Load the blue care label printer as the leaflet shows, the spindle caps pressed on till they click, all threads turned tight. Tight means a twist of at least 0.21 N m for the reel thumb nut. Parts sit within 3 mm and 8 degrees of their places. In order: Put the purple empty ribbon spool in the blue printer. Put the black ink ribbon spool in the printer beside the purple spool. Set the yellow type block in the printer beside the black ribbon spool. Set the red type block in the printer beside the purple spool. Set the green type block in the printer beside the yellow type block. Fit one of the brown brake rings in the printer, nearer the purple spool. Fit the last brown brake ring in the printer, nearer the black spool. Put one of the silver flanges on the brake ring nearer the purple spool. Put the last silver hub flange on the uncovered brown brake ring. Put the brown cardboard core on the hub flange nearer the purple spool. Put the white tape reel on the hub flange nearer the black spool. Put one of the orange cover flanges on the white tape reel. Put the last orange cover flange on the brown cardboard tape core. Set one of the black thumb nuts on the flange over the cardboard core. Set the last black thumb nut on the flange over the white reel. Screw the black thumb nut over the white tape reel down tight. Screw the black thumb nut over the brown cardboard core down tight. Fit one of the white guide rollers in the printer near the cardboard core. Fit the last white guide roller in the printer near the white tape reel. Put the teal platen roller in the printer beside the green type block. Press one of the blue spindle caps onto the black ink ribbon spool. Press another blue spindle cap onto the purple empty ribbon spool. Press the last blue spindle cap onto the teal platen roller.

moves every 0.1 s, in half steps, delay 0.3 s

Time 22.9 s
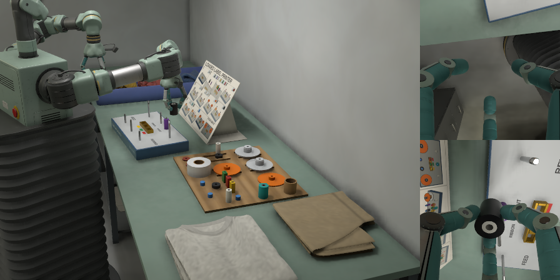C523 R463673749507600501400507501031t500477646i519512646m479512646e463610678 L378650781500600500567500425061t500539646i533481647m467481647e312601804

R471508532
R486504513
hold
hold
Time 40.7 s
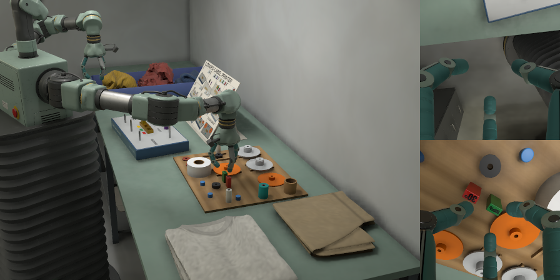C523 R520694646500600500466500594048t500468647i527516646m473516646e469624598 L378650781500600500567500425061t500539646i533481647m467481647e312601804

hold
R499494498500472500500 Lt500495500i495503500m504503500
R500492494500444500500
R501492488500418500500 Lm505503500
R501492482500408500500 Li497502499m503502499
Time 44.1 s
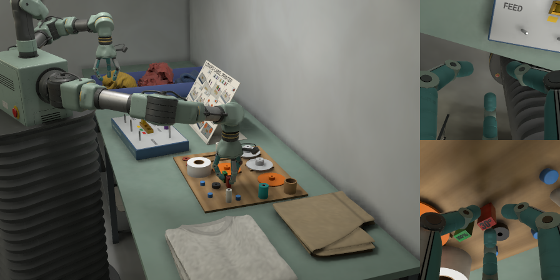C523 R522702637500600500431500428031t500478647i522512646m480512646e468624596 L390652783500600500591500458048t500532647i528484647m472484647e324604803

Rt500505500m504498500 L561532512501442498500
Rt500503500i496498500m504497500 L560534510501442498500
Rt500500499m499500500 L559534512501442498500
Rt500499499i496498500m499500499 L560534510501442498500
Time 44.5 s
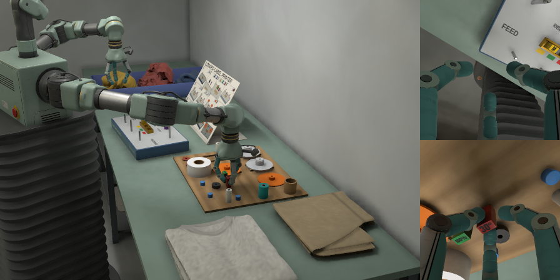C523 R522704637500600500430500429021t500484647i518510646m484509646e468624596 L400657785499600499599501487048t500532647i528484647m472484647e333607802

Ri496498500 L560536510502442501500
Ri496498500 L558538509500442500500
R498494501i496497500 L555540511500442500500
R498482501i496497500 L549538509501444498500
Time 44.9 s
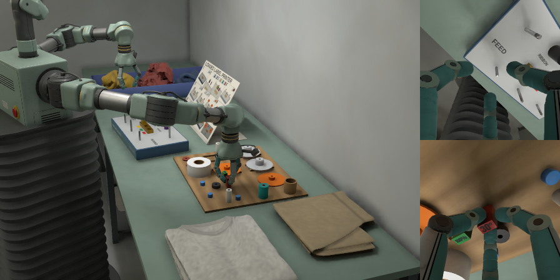C523 R522703636500600500430500429016t500485647i513508646m485509647e468624596 L411663787500600499598500522048t500532647i528484647m472484647e342612800

R498466501i496497500 L541536509501444498500e544538481
R496436501i495497500 L529528506502444499500e535540485
R496408499i497498500 L517522505500444500500e523532490
R496384499500496500500t500504499i496498497m505497498 L506512500500460500500e517524492
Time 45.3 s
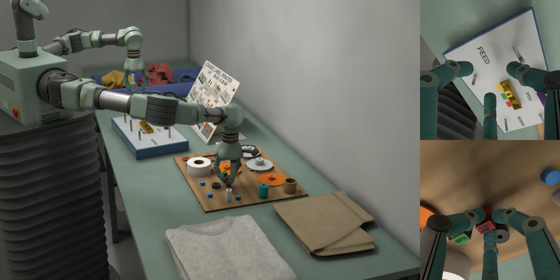C523 R522703637500600500430500429014t500485646i509505647m484509646e468624596 L420669788500600499586501551048t500532647i528484647m472484647e350617798

R496372501500494500500t500507497i493496494m509495496 L500506500500476500500e507512496
R496376501500490500500t500502500i499499500m502499500
R496388501500490500500t500503501m501499502
R496422499
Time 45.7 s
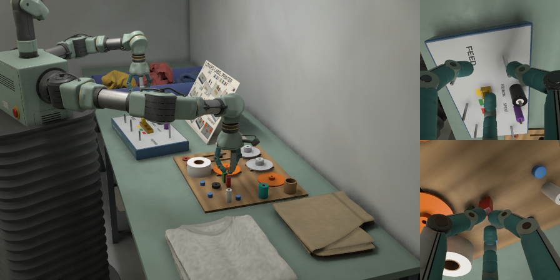C523 R522694637500600500430500429010t500485646i505503647m484509646e467620594 L424673789500600500570500572048t500532647i528484647m472484647e354622796

Rt500504500m503498501
Rt500506500m504498500
Rm505497500
Rt500506499m505497499
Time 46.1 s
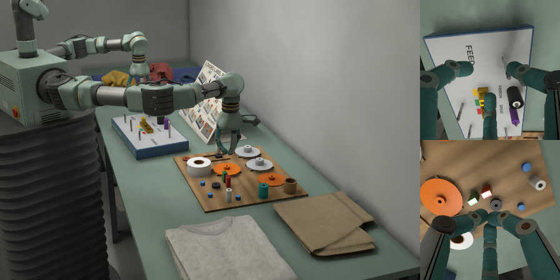C523 R522675637500600501434501425004t500489647i504503646m488507647e466614593 L424674789500600500565500576048t500532647i528484647m472484647e354622796

Rm506497499
Rt500506497i495496497m505497497
Rt500506497i494495497m506497497
L496498501
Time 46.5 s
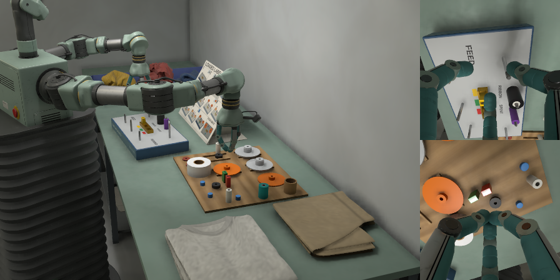C523 R522673636500600500434500425000t500492648i505504647m491505648e466613593 L425674789500600500565500576048t500532647i528484647m472484647e354622796

Rt500506497m506497497
hold
Ri495496496
Rt500505497m505497496
Rm505497497
Ri495496497m505497497 L496496501
hold
R496516501t500502498i498498498m503498498
R495550503498504499500t500490500i508504500m493504500
R495586505498506499500t500481500i520511500m483510500 L496498499
R495606505498508499500t500480499i523513500m481512500
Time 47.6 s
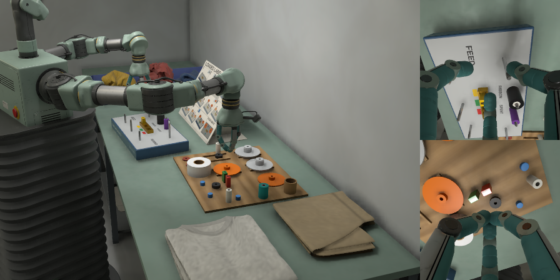C523 R522673637500600500434500425000t500493647i504504647m492504647e466613593 L424674789500600500565500576048t500532647i528484647m472484647e354622796

R497600505501508498500t500483499
R495580505501510498500i509505500
R495550503i503501500
R496526501
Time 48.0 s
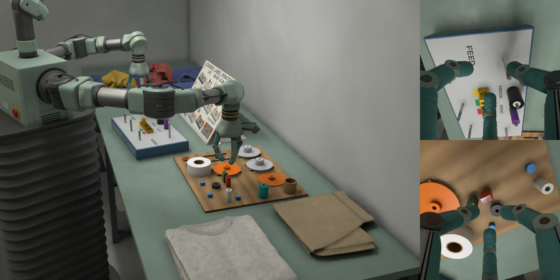C523 R522686637500600499432499427037t500474647i522514647m477513647e467617594 L424674789500600500565500576048t500532647i528484647m472484647e354622796

hold
Rt500501501i500499500
hold
Rt500501500
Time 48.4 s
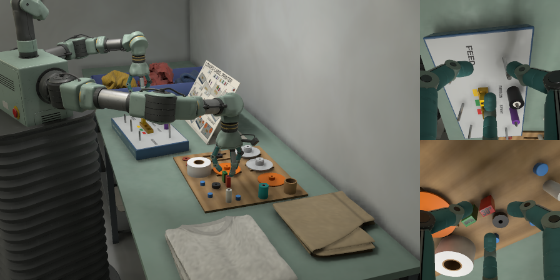C523 R522694638500600499429500429049t500467646i528517647m472516647e467621594 L424674789500600500565500576048t500532647i528484647m472484647e354622796

hold
R496502501500502500500t500506500i496497500m505497500
R496514501500504500500t500505500
R496526501500508500500t500505500i496498500
R496532499500508500500t500505500i495498500m505497500
R496532499502508501500t500505500i496498500m505497500
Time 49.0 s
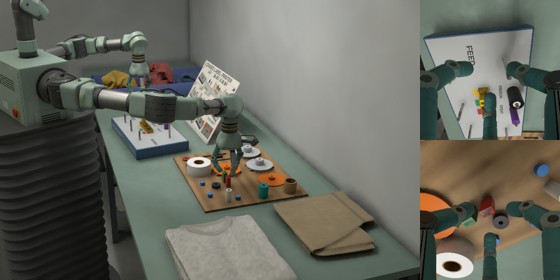C523 R522695638500600500429500430044t500471647i526515647m474515647e467621594 L424674789500600500565500576048t500532647i528484647m472484647e354622796

R496528499502506501500t500505500i496498500m505497500
R496522501t500505500i496497500m505497500
R496516501t500505500i496497500m505497500
R496508501500502500500t500505500i496497500m505497500
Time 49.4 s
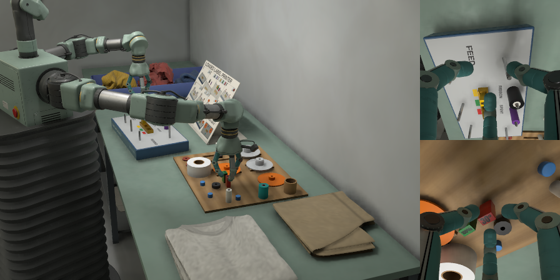C523 R522700638500600500426500432033t500477647i522513647m479512647e467623595 L424674789500600500565500576048t500532647i528484647m472484647e354622796

Rt500505500i495498500m505497500
Rt500505500i495498500m505497500
Rt500500499i495498500m501499500
Rt500499500i495497500
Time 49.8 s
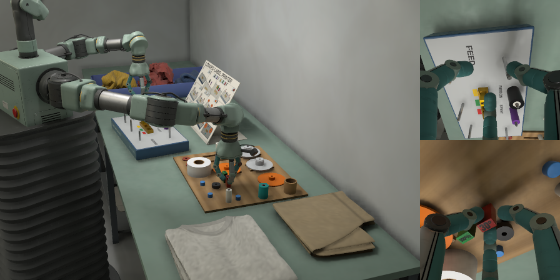C523 R522703638500600500425500434020t500483647i517509647m485509647e468625596 L424674789500600500565500576048t500532647i528484647m472484647e354622796

R498498499i495497500
Ri497498500
Rt500504498i497498498m506496497
Rt500508497i494496496m510494495
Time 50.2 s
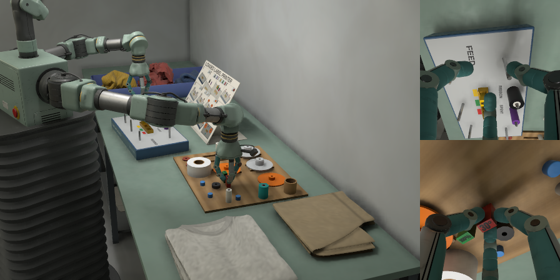C523 R522703638500600500425500434015t500483647i512507647m486508648e468625596 L424674789500600500565500576048t500532647i528484647m472484647e354622796

Rt500508496
hold
Rt500507497m508494496
Ri494497496m508493495
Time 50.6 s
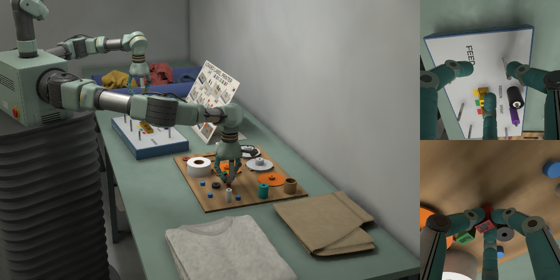C523 R522704638499600500425500434011t500484647i509505646m488507647e468625596 L424674789500600500565500576048t500532647i528484647m472484647e354622796

hold
hold
R496482499t500508497i494496497 L500496500500492500500
R496464499499498498500m508492495 L504496501500484500500
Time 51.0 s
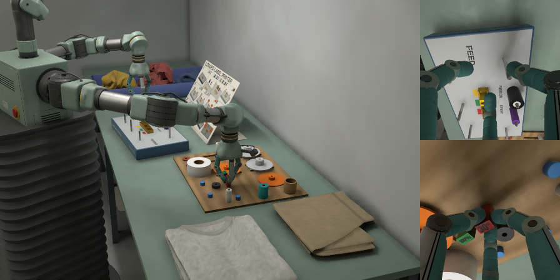C523 R522704638500600500425500434011t500485646i509505646m488508647e468625596 L424674789500600500565500576048t500532647i528484647m472484647e354622796

R496434499t500508496 L510494503501476498500
R496408501i493496496m509492495 L514496502501474498500
R496384501 L514498502501474498500
R496372501t500509496m509491495e498452499 L512500501500474500500
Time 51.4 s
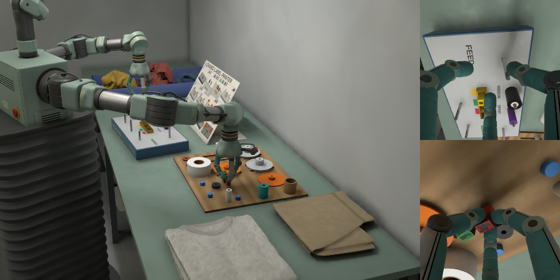C523 R522701638500600500425500434010t500485647i509505646m488507647e468624595 L425674790500600500561500579048t500532647i528484647m472484647e354622796

R496374501500502500500e498450501 L508500502500474500500
R496388499m509491494 L505500503500474500500
R496422501m510491494 L502500501
hold
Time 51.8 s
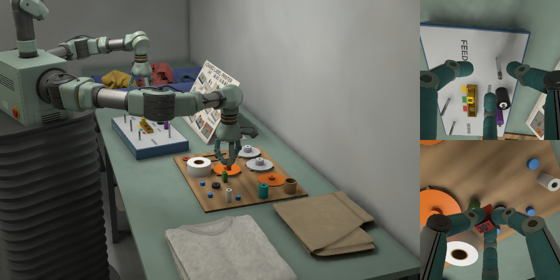C523 R522685638501600500426500433010t500485646i509505646m488507647e466619593 L427674790500600500550500587048t500532647i528484647m472484647e356623795

Rm510490494 L498498499500496500500
R498492499
hold
hold
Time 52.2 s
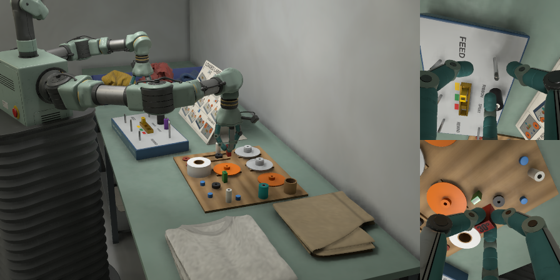C523 R522673638501600500425500434010t500485646i509505646m488507647e466613593 L428674790500600500541500591048t500532647i528484647m472484647e358623794

hold
R496496501 B500495494
B499486482
B498474467
B496464453
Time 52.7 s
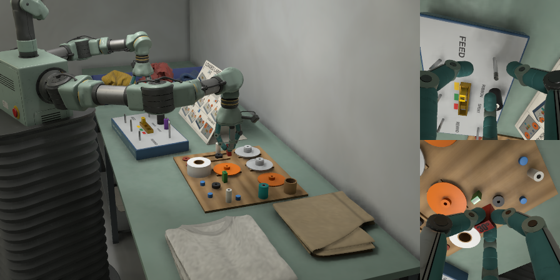C523 R522673637501600500425500434010t500485646i509505646m488507647e466613593 L428674790500600500541500591048t500532647i528484647m472484647e358623794

B495455441
B494448432
R497496495502500501500 B493442425
R496494501t500510495i494496497m509490493 B492438420
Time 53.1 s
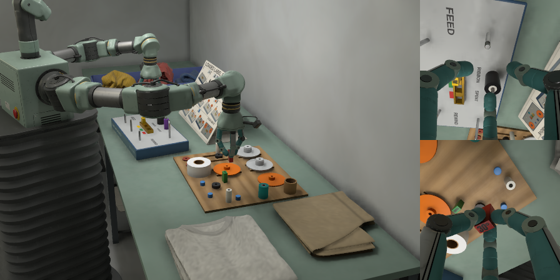C523 R523672618501600499420500440010t500485646i509505646m488507647e465613576 L442674777501600499548500588048t500532647i528484647m472484647e373623785

B492437416
B492437417
B492439420
B492443426
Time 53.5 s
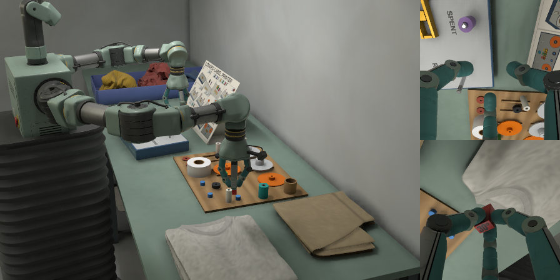C523 R522673563500600500410500457010t500485646i509505646m488507647e456613535 L475674735500600500564500577048t500532647i528484647m472484647e408623758

B494450433
B495458444
B497467457
B498477470
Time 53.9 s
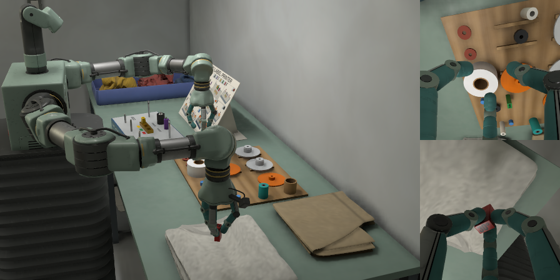C523 R510673510500600500403500476010t500485646i509505646m488507647e437613492 L497674689500600500578500562048t500532647i528484647m472484647e439623720

Ri495497497m509489494 B499488484
hold
hold
Ri497497498m508490494
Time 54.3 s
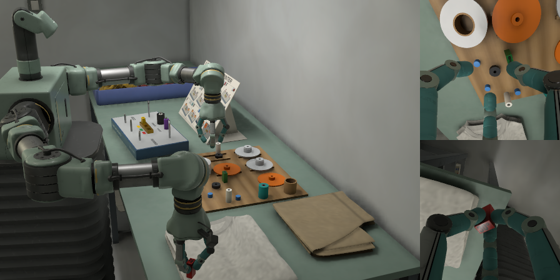C523 R494673474500600500400500490010t500485646i509505646m488507647e422613469 L507674653500600500586500550048t500532647i528484647m472484647e453623696

Rt500507497i499498499m507492496
hold
hold
Rt500509496m507492495
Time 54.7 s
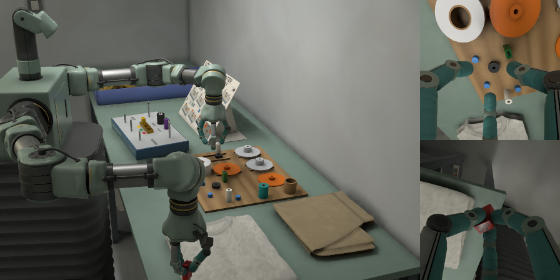C523 R492672471500600500400500492010t500485646i509505646m488507647e421613468 L508674650500600500587500549048t500532647i528484647m472484647e454623694

hold
hold
hold
hold
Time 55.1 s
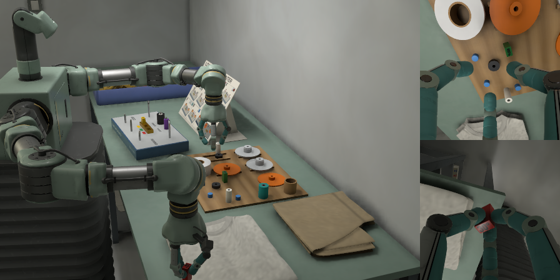C523 R492673470500600500400500492011t500485647i509505646m488507647e421613468 L508674648500600500587500549048t500532647i528484647m472484647e454623694

hold
L518530496500488500500
L537564493500478500500
L551596489500468500500
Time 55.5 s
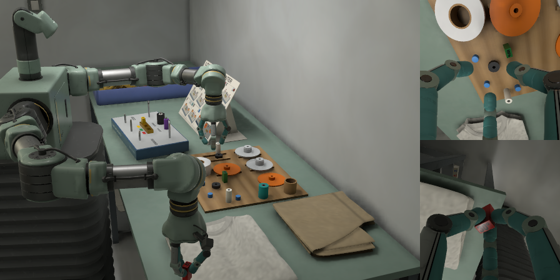C523 R492673471500600500400500492011t500485646i509505646m488507647e421613468 L508674649500600500587500549048t500532647i528484647m472484647e454623694

L553604489500464500500
L544590491500462500500
L531568494501464498500
L515540498501474498500
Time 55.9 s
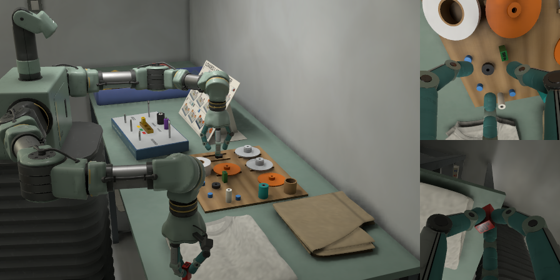C523 R492673471500600500400500492011t500485646i509505646m488507647e421613468 L513681648500600500583500556048t500532647i528484647m472484647e455627689

L504518499
hold
hold
hold
